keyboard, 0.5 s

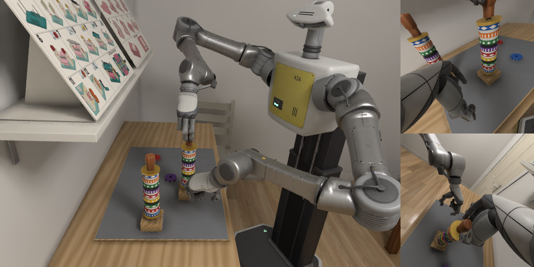R -17 431 881, 0 100 2, -11 2 -99, 35, tips 14 25 134, 26 76 135, 7 76 135, -11 44 72. L 37 604 752, 12 94 32, 97 -4 -24, 38, tips 13 -13 128, 16 -89 130, 7 -47 80, -11 -44 71. Base. Camera 1569, 2 44 90, 100 -5 0

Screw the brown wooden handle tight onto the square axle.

R> a1 f1 q41 x1
